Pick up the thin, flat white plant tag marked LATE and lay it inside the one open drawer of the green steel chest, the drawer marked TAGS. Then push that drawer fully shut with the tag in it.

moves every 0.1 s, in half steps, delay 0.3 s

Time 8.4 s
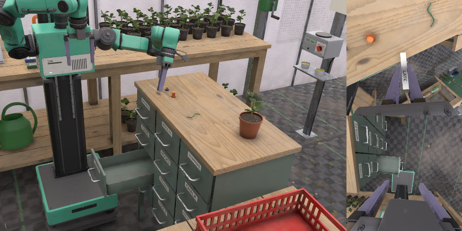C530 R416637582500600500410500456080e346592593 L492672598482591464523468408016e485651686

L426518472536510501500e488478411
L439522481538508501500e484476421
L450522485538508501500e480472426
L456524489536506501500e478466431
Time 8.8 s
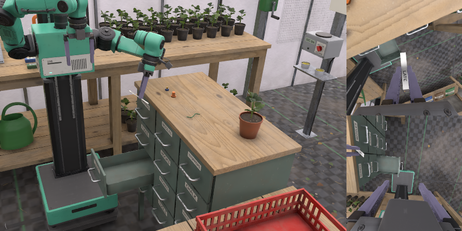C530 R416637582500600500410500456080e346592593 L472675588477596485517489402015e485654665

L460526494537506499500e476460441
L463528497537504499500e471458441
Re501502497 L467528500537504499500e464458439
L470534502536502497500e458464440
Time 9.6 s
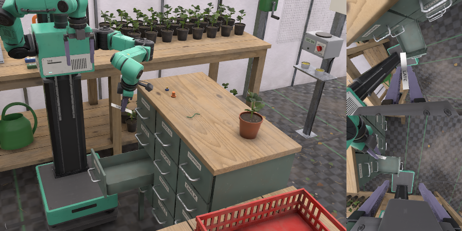C530 R416637582500600500410500456080e346592593 L456688585479589541509544411015e474639636

L471578513530488484500e418536445
L472592517522486481500e433552464
L478600519512484477500e459554481
L486606522502484475500
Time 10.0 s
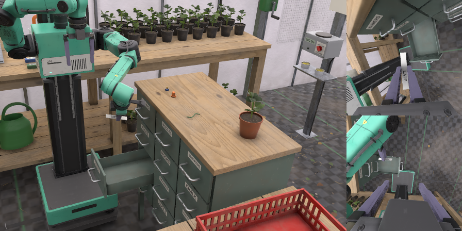C530 R416637582500600500410500456080e346592593 L450700586482576563518565426015e459638623

L491608524493486475500
L496608526484490474500
L503608525480494474500
L506604524475496474500
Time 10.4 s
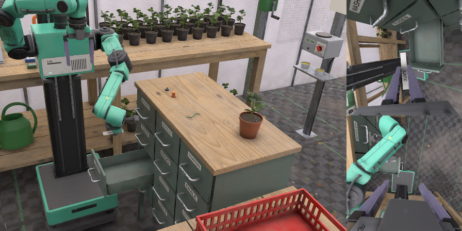C530 R416637582500600500410500456080e346592593 L446723590487573567536566435015e450648618

L508598523474498477500
L508578518478500481500
L506554513485500487500
L501526506490500493500
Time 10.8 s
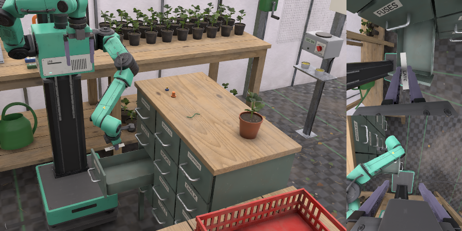C530 R416637582500600500410500456080e346592593 L447746595499584555550548428015e456653622

L499506503
hold
hold
hold
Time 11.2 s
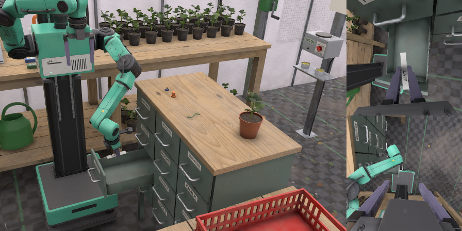C530 R416637582500600500410500456080e346592593 L448756597506588547554536424015e459655625

hold
L501500502
L503500501
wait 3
L505518506500500496500
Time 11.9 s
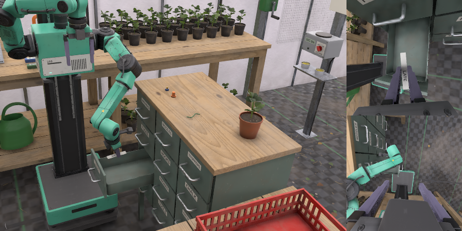C530 R416637582500600500410500456080e346592593 L448756597506588546554536424015e459655625

L509542511499498492500
L515568518497498488500e482554508
L520582520495500485500e476570515
L523592522492502482500e472574521
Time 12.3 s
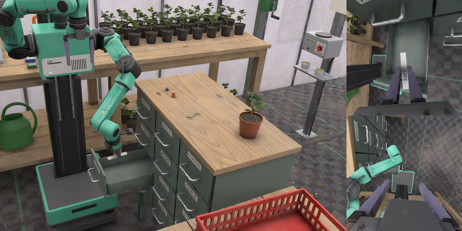C530 R416637582500600500410500456080e346592593 L449759597507588547555535424015e459656625

L522596521487504482500e468572527
L521598521480504480500e469566529
L520594520476502480500e472562535
L514580516476502485500e476552535
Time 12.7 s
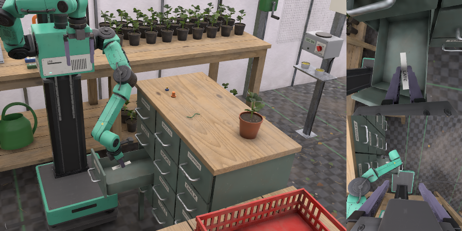C530 R416637582500600500410500456080e346592593 L453777601517589543558526423015e454669628

L509564511478502490500e483542530
L503544507482504495500e490530522
L500530504488504497500e490520518
L502524504e481518511
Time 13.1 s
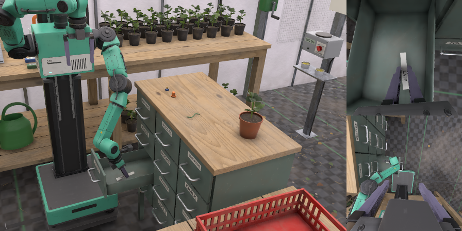C530 R416637582500600500410500456080e346592593 L457795605528591529559508420015e448682634

L499520503496502500500e472520506
L498510501e479510503
Le487506501
hold
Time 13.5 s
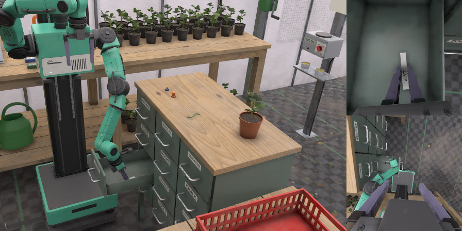C530 R416637582500600500410500456080e346592593 L457802606531593522558501418015e445687638

hold
L497506503500500500515
hold
hold
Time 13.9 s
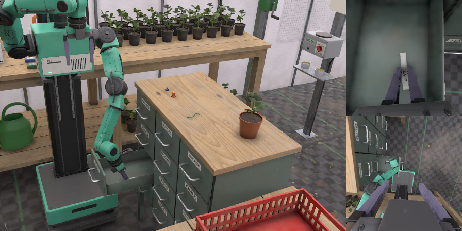C530 R416637582500600500410500456080e346592593 L457802605531593521557500418016e442688639

hold
L495504509
L496492511507498506500
L493474510515496509500
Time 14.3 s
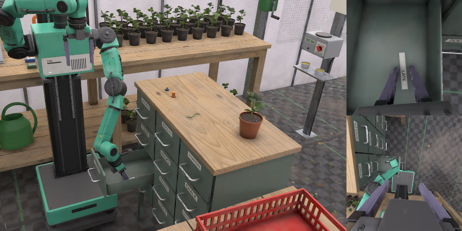C530 R416637582500600500410500456080e346592593 L458802605532592521557499418030e441689638

L490444498521500508500
L480420489527504507500
L473404484530508508500
L466398483530508508500
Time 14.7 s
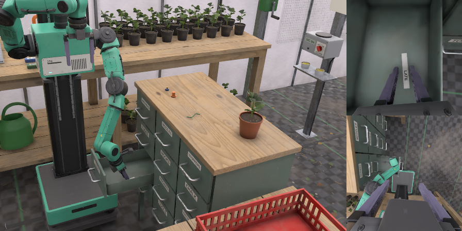C530 R416637582500600500410500456080e346592593 L457799606528592528558507419031e443687638

L458400484526508504500e499460463
L445406485520508500500e498460466
L432416489512506497500
L421430490504504494500
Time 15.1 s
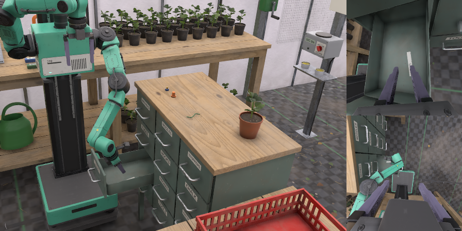C530 R416637582500600500410500456080e346592593 L451780602525586545553527419031e446680631

L409452488493504490500
L402472487486506489500
L400494483482508489500
L407516483479508488500
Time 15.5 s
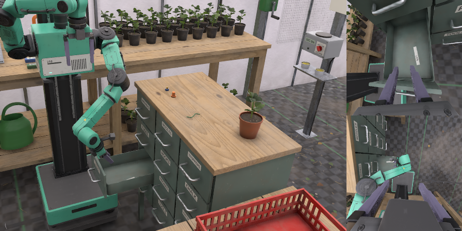C530 R416637582500600500410500456080e346592593 L436764599530583548550530418031e447672626

L439542492478508486500e434520499
L477562502479508488500
L503560507483506492500
L513546509488504497500e496530521
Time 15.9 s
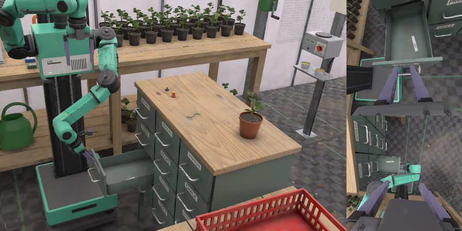C530 R416637582500600500410500456080e346592593 L416765595540585534547513413031e436674623

L511524506e503522516
hold
L501500502
hold
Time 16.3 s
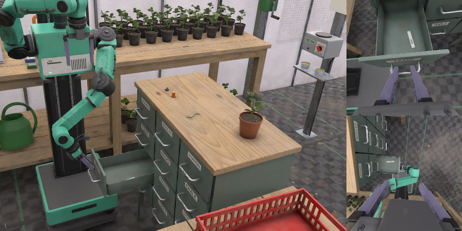C530 R416637582500600500410500456080e346592593 L417776596546586524544501410031e429679626

hold
hold
L516498510
L532498518
L546498523502500495500
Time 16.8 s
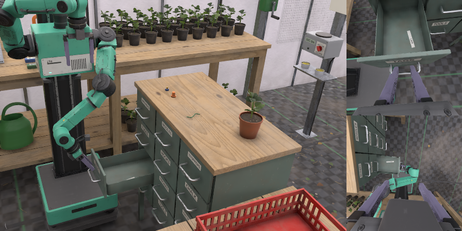C530 R416637582500600500410500456080e346592593 L417777596546586523544501410031e430681627

L554498526506502489500
L576500536512504477500
L590498543514504472500
L596498547515504469500
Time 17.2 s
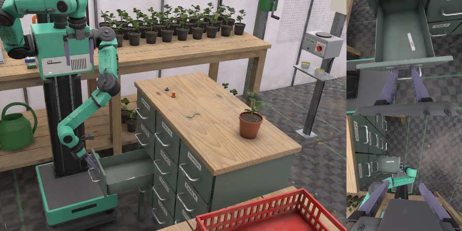C530 R416637582500600500410500456080e346592593 L422776599546586523544501410030e436680628

L598498548516506468500
L598498548516506468500
L598496548516504467500
L598496546513502466500e498532534
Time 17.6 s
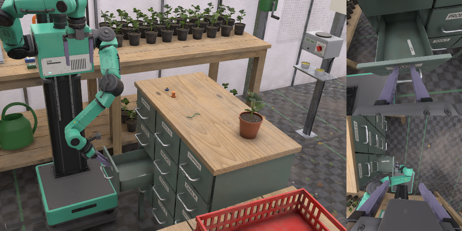C530 R416637582500600500410500456080e346592593 L437777607560575529542501409031e439682630

L595496545511502466500e495538542
L592496544509502467500e487538543
L584496541508504470500e477534541
L566496534507504477500e480526533
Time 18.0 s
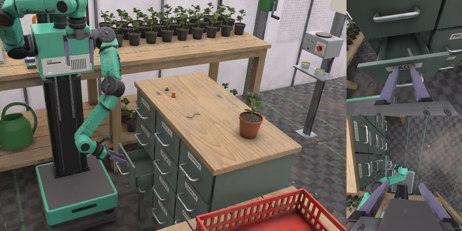C530 R416637582500600500410500456080e346592593 L455777615575556534540502408031e439687635

L548494524505502487500e491518524
L537494518503500492500e507508515
L534494517
L531496515
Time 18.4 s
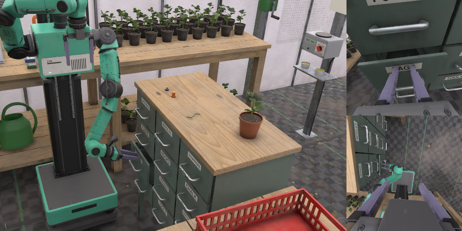C530 R416637582500600500410500456080e346592593 L471777623585539535538500408030e435693643

L528496514
L520496511
hold
hold
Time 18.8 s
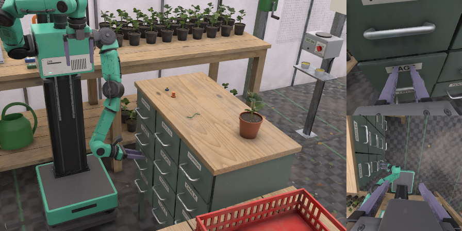C530 R416637582500600500410500456080e346592593 L476777626586536536539499408031e438694645

hold
L497494499500500500540
L478492490499500503540
L450492476497500508540
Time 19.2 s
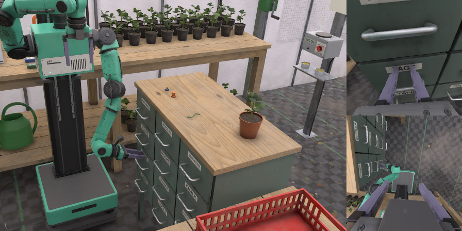C530 R416637582500600500410500456080e346592593 L477777626586537536539499408030e439694645

L431490468496500511520
L425490464496500511500
L427490465495500509500
R499498503 L443492475497498508500
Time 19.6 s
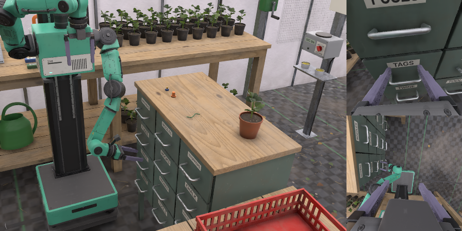C530 R416637582500600500410500456080e346592593 L471776623584540536539499408076e439693644

L462494484498498505500
L481496491497500503500
hold
L501498502500500500500
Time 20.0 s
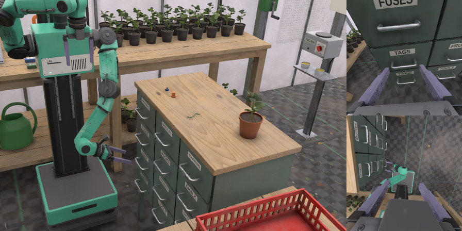C530 R416637582500600500410500456080e346592593 L457774616581547535540500408080e433692641

hold
hold
hold
hold
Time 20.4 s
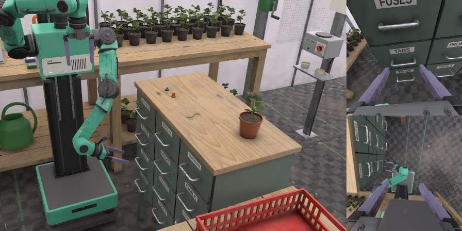C530 R416637582500600500410500456080e346592593 L455774615581548535540500408080e432692640

hold
hold
hold
hold
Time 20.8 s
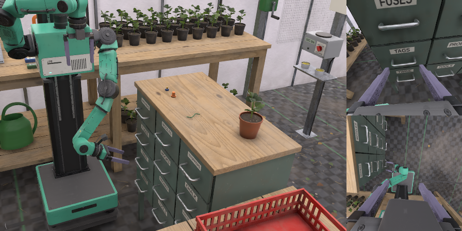C530 R416637582500600500410500456080e346592593 L455774615581548535540500408080e432692640

hold
hold
hold
hold
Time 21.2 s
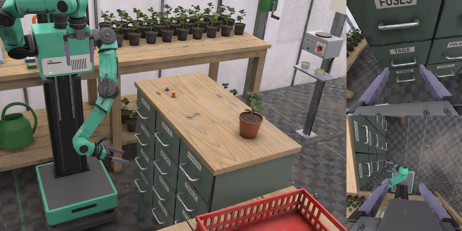C530 R416637582500600500410500456080e346592593 L455774615581548535540500408080e432692640

done
